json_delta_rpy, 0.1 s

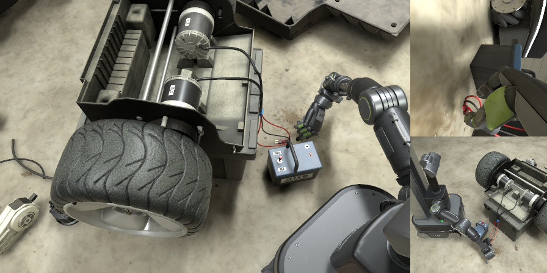R 465 -254 46, 46 52 -72, -75 66 0, 23, tips 16 23 113, 18 75 113, 6 50 71, -13 46 64, -26 44 58. Camera 172 295 1119, 42 -23 -88, -63 -77 -10

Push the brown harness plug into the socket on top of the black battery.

{"arm": {"position": {"x": -0.7, "y": 3.0, "z": -4.5}, "rotation": {"roll": 0.0, "pitch": 0.0, "yaw": 0.2}, "grip": 0.32, "index": {"index_x": -0.5, "index_y": 1.0, "index_z": 0.0}}}
